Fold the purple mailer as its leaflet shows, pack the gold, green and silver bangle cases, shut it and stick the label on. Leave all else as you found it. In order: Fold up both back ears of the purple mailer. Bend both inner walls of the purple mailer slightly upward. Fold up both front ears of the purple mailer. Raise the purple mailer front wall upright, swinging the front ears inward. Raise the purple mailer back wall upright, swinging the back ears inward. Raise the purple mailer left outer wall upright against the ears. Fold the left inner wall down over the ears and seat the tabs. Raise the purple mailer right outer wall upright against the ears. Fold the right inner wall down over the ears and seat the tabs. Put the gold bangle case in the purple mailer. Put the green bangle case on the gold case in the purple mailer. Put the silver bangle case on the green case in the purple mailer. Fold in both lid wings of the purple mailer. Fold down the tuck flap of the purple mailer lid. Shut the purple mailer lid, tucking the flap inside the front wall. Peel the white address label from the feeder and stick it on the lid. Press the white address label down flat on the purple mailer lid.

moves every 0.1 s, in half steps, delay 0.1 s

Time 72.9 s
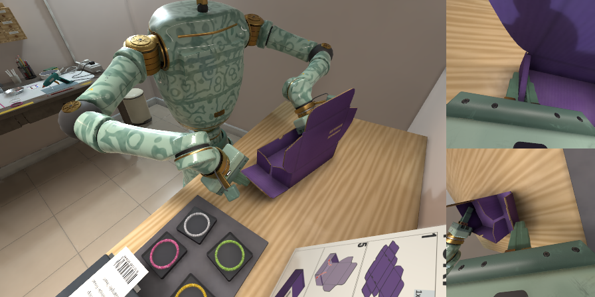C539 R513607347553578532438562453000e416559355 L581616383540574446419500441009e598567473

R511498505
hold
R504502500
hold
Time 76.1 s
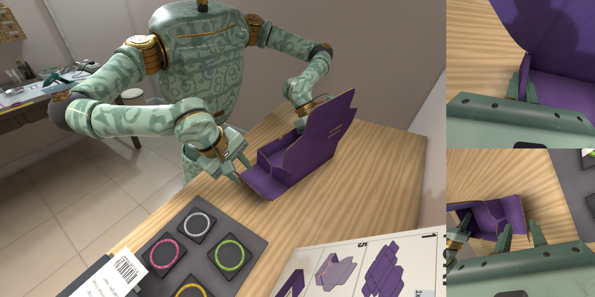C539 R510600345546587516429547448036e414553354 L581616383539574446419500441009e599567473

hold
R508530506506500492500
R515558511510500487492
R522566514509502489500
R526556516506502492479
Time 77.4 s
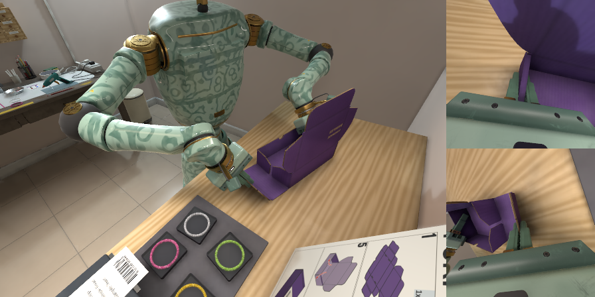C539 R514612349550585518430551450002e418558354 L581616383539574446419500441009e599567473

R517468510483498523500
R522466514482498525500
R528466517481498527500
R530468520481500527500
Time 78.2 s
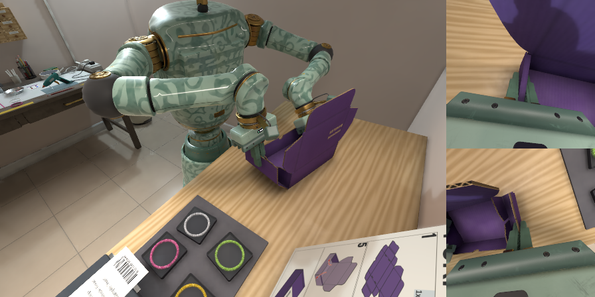C539 R523598355512599492419505442002e446540352 L581616383539574446419500442009e599567473

R536490523489500515500
R534494522487500514500
R530498520490498513500
R526502516491498511500
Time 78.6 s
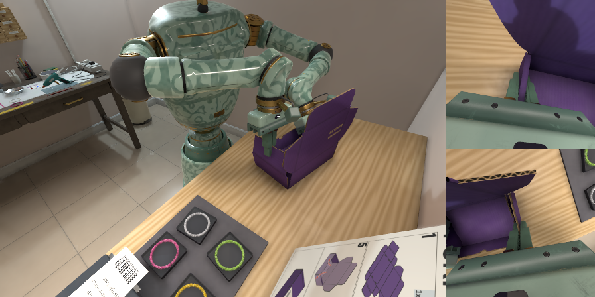C539 R529595360499598483419489443002e460534356 L581616383539574446419500442009e599567473

R519504511493500506500
R512504508497500503500
hold
R504504502
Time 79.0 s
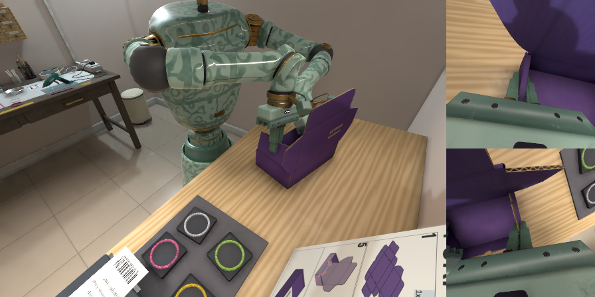C539 R532595361493597478420482443002e466533358 L581616383539574446419500442009e599567473

R497504497498498499500
R487506490497498501528
R481510483495500506500
R480504482491500509526
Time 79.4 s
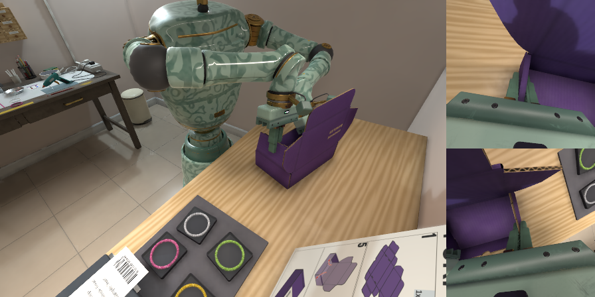C539 R530596360492597478420480443023e464533357 L581616383539574446419500442009e599567473

R485462484497498501500
R485432484510498487500
R467454472531498461500
R445498456547498440483
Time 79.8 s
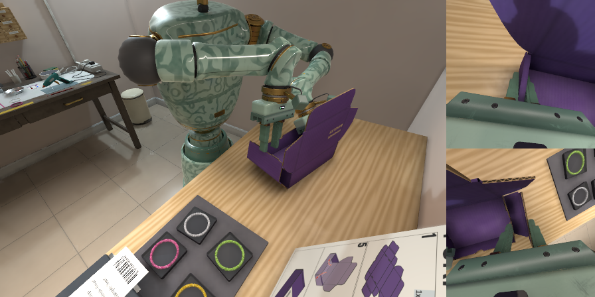C539 R525587356503599485420493441033e451531354 L581616383539574446419500442009e599567473

R429532444554496434500
R429556444554496439478
R447588456547496453500
R471614472540496470500
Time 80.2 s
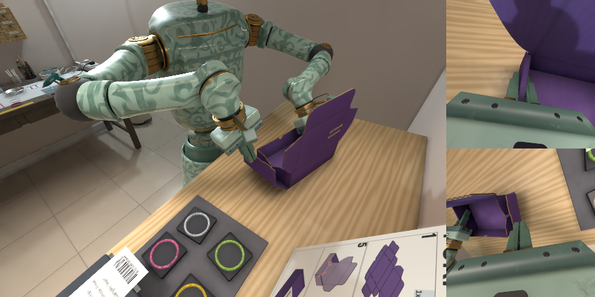C539 R511595347542589518429545446000e417552353 L581616383539575446419500442009e599567473

R497606492527496484500
R513580506516498494500
R514548508507500499500
R507524503503500499500
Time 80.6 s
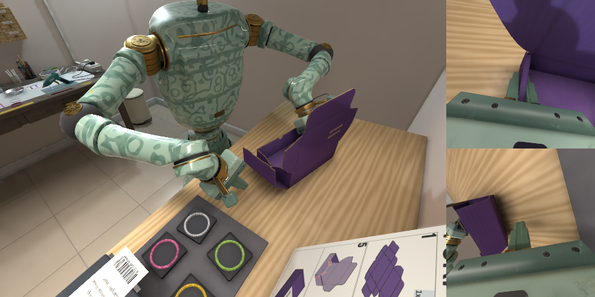C539 R511614346550579535436561454000e417563355 L581616383539575446419500442009e599567473

hold
R502504501
hold
hold
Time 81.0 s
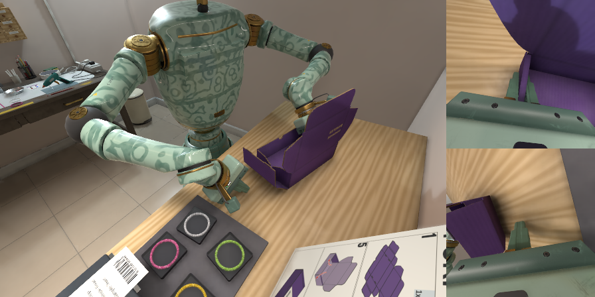C539 R511616347551578536437562454000e417563355 L581616383539575446419500442009e599567473

R521500512504500495500
R541496525509500489500
R547490528513500482500
R541484525513500475500
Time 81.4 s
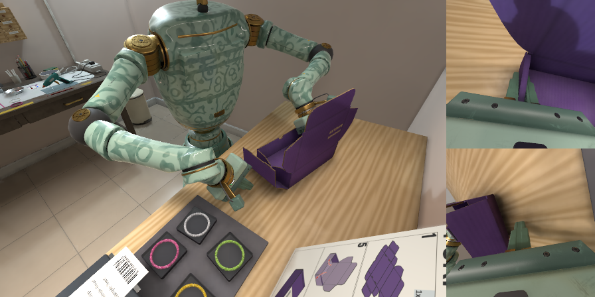C539 R517615350555574539440567457000e420566355 L581616383539575446419500442009e599567473

R534478522512502473500 L503524497
R529470519513504471500
R522472514510504472500
R520478509508504477510
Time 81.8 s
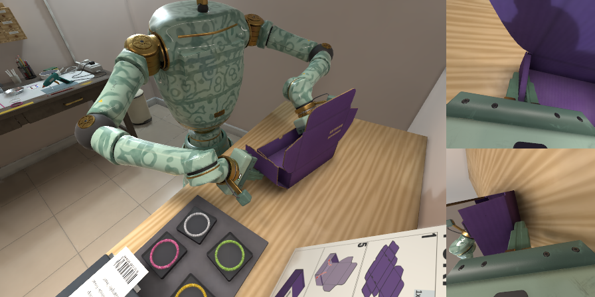C539 R524610355570557544455582464000e418571357 L581616383539575446419500442009e599567473

R516482507504502486508
R516484507498502495516
R519488511488504508500
R524490515478504521514
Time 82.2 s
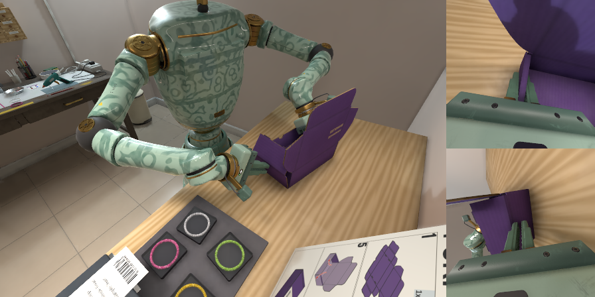C539 R527606357575551542461585465018e418570357 L581616383539575446419500442009e599567473

R526492516472504533500e537442475
R526496516470504541511e557434475 Le496508498
R528500517470504543500e573438480
R526504516470504543500
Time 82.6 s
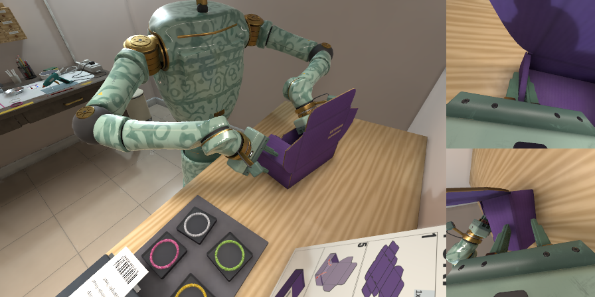C539 R532604361556579524438560449043e429557352 L581616383539575446419500442009e599566472

R517510510470504543500
R510514507473504540500
R507510503481502529500
R504506500489502515500
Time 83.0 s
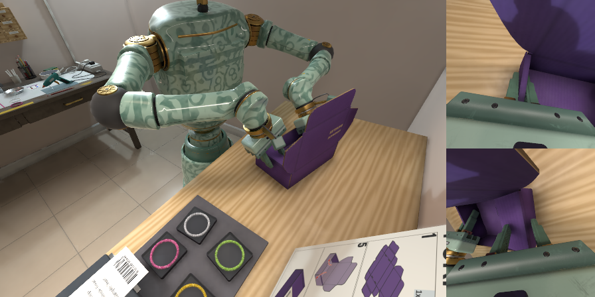C539 R535605363535593508425533443043e445548352 L581616383539575446419500442009e599566472

hold
R502504496499500502500
hold
hold
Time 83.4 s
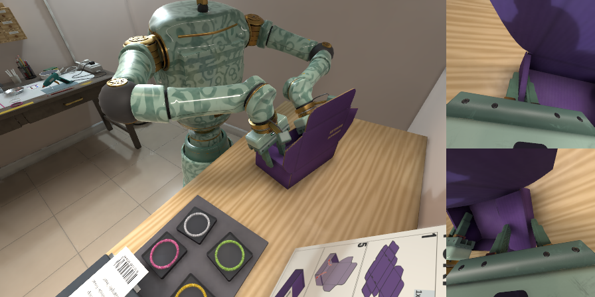C539 R535606363531595504423528442044e446548352 L581616383539575446419500442009e599566472

R502512496481502509500
R501522492461506513500
R506524487452506509500
R505522478452506500496
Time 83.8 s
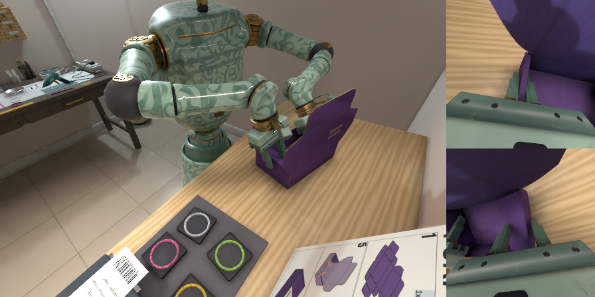C539 R535609362525595481420509440044e453545353 L581616383539575446419500442009e599566472

R505518469455506488500
R505514460456504480497
R509512460461502476500
R513512466464500477488
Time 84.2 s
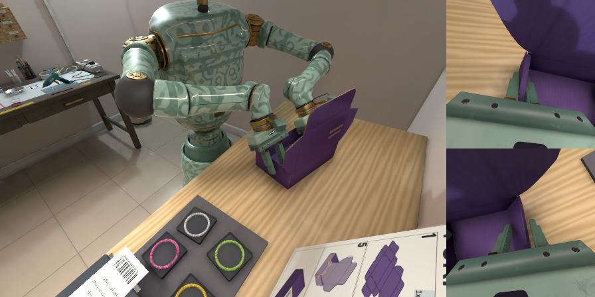C539 R536611356534583455419501441038e453548353 L581616383539575446419500441009e599566472

R508512477478500486500
R500514485492502494473
hold
hold
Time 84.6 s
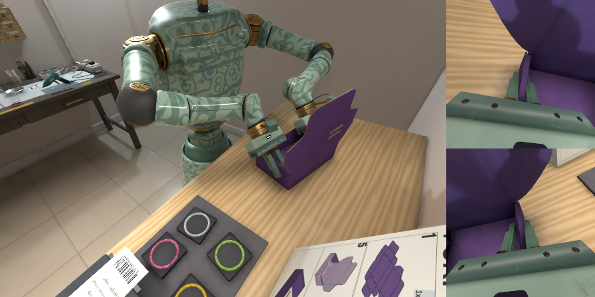C539 R537613353541572445419501441011e453551353 L581616383539575446419500441009e598566472

hold
hold
R502516495
R502524495501502503500
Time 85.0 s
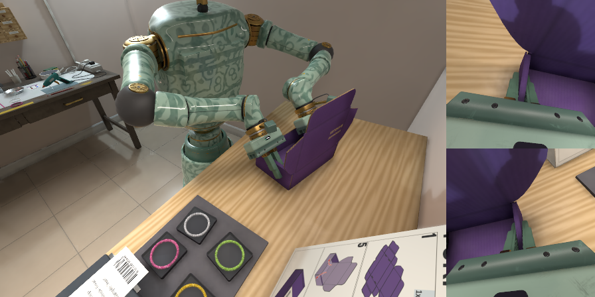C539 R537613353541572445419501441009e453551353 L581616383539575446419500441009e598566472

R502530495
R502536495
R502540495e507514503
R502542495
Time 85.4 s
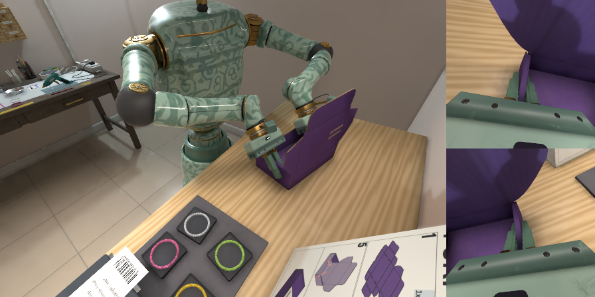C539 R537613353541572444419500441008e453551353 L581616383539575446419500441009e598566472

hold
R504506495502500501500 L504506495502500501500
hold
L504504495498500499500
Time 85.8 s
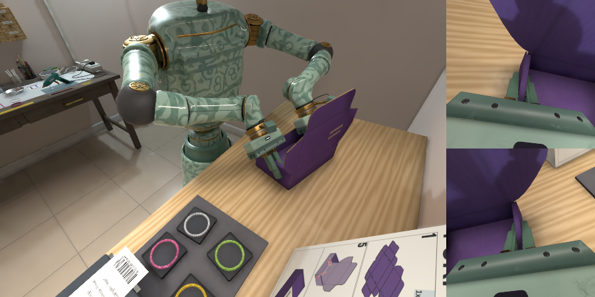C539 R538613353541572444419500441008e453551353 L581616383539576447419500441009e599566472

hold
hold
R503518497504500502507 L500504500
R505528494
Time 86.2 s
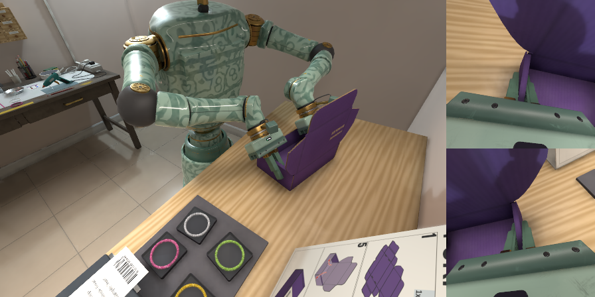C539 R538613352541572444419500441008e453551353 L582616383539576448420500441009e598566472

R503534493505500504507
R502536495
R502536495504500502500
R502536495502500501507
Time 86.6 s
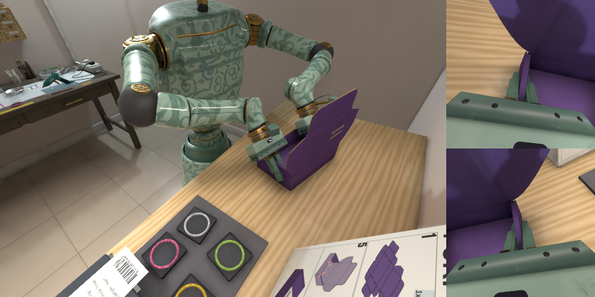C539 R538615352541573446420500440009e453552354 L582616383539576448420500440009e598566471

hold
R501530494498500499507
hold
hold
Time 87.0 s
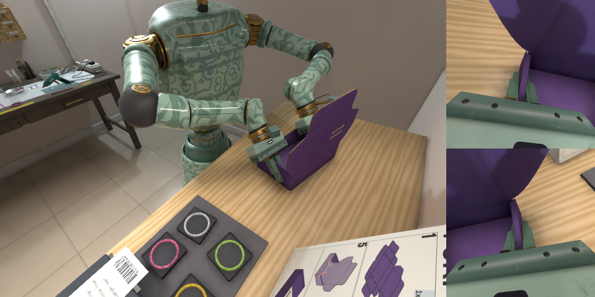C539 R538616352540574446420500440009e453552354 L581616383539576448420500440009e598566471

R502526495499500497528 L502512496495502498529
R501526494498500499500 L504520495493502492500
R498524490487500509500 L509522500503502484500
R495524487478500521500e534502511 L511526505513502475500
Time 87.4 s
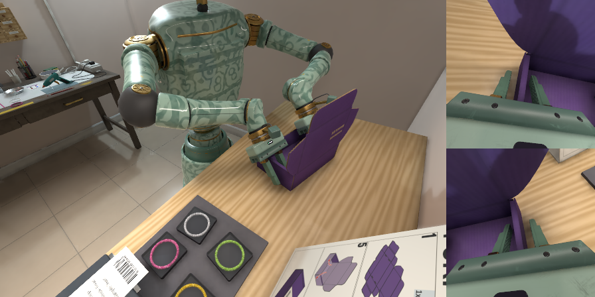C539 R538616352537575445420496440037e455552354 L582616383543574447420504441038e598566471

R495522487482500516500e529502509 L509524504512502479500
R500520491 L508522501
R504510495499502493500 L502510496492500503500
R507494499507502484500 L498496495485500513500
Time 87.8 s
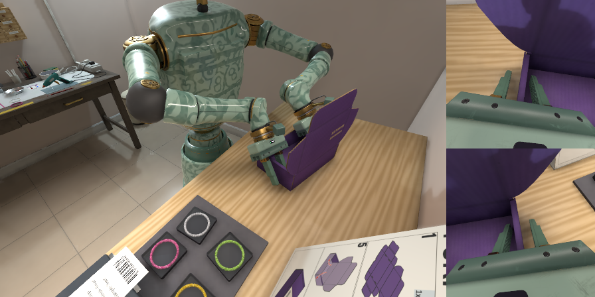C539 R537616352534575443420490440037e457550354 L582616383545574450419509442038e597566469

R502474505514502484500 L490476502490500517500
R495452515519502493500 L484452510499500517500e514468513
R488426523520500505500 L482426520510500518500e512444503
R480412520522500514500 L485414524519500517500
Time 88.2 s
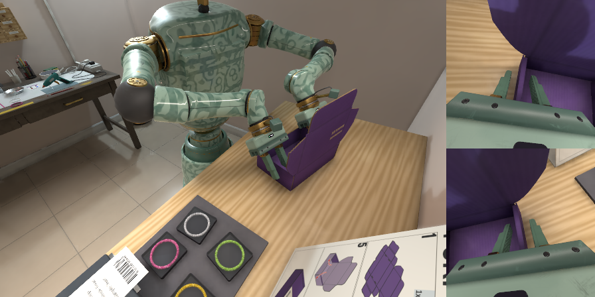C539 R537606354536580452420500440037e452544353 L580606385536579451419500441038e600560472

R461418498530500522500 L496424529526510516500
R437432474536500527503 L510442537528524515503
R413448450535504525500 L530456566526546510500
R395462431529510519507 L545466595522568505500
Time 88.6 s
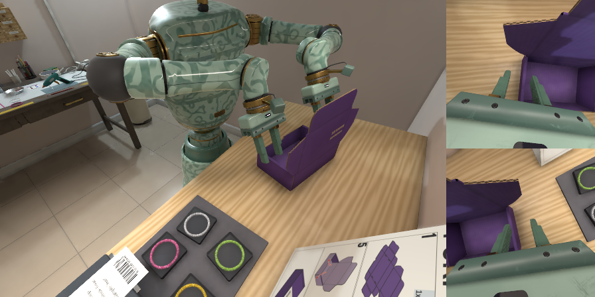C539 R524591349521594471419500442040e441533352 L582593394520590462410502457041e604549479

R396476414518526515500 L555472608520580505500
R405488398508542510512 L554474605520580505504
R420500385499558506500 L544478588516566503500
R428508378491570505513 L533484568512550503500
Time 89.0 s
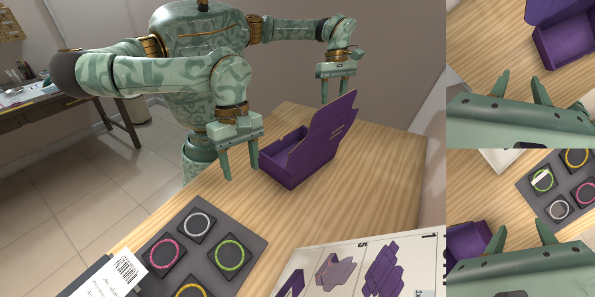C539 R502588324504596473403497474072e428531352 L594586417497595469401502516045e608548502

R434510374486576502500 L518490539508528501500
R437510373484576502512 L505496513504510502500
R435512372484576502500
R438514375484576502511
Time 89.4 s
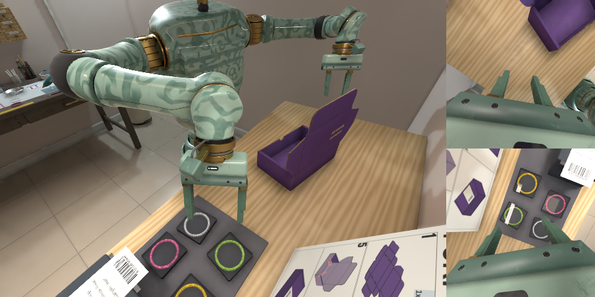C539 R489590300488593467403496524085e432533352 L595586420494596472403501524045e608547506

R445528388485570500500
R452540402487560501500
R466554434490540502500
R484564473493518501500
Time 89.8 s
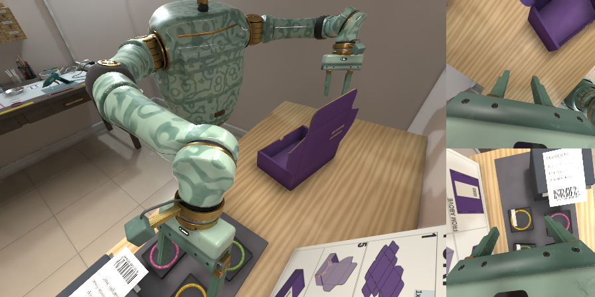C539 R479599280472591468422498563096e447541352 L595586420494596472403501524045e608547506

R496552494 L499500502
R500530500
R502512501
hold
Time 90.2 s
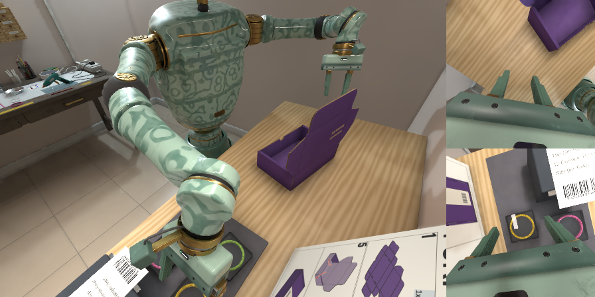C539 R479607279471590467424499565096e449545352 L595586420494596472403501524045e608547506

hold
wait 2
R497500501
R495498502 L498498504
R496496505
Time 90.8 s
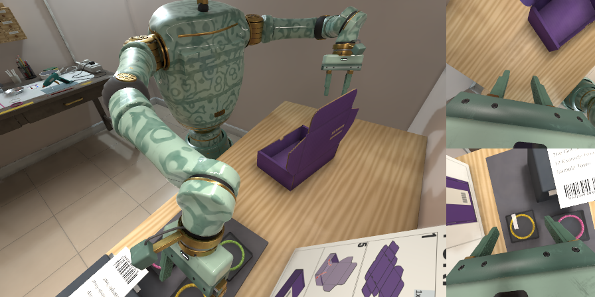C539 R478607279471590467424499564096e448545352 L595586420494596472403500524045e608547506

hold
hold
R498500499
hold
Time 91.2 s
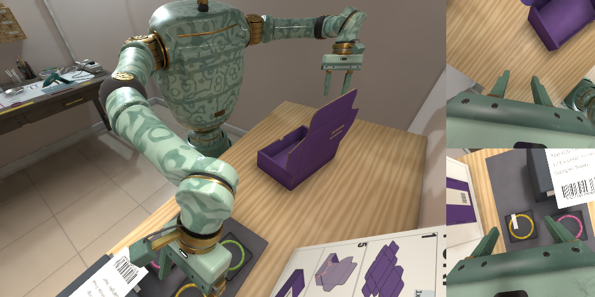C539 R478606279471590467424499564096e447545352 L595586421494596472403500524045e608547506

R502518505500496500500e498500499
R505542509500494500500
R503552508500494500500
R502548505
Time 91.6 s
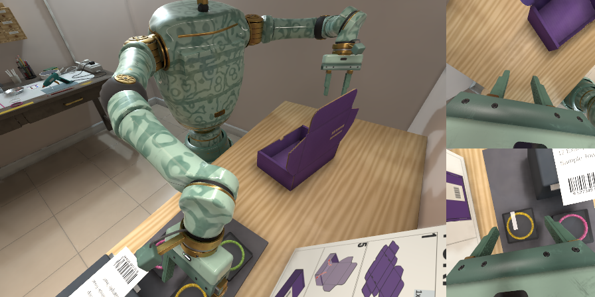C539 R479615281472590466421499561096e447547352 L595586421494596472403500524045e608547506

R499530502
R499510502
hold
R499504502502500501470
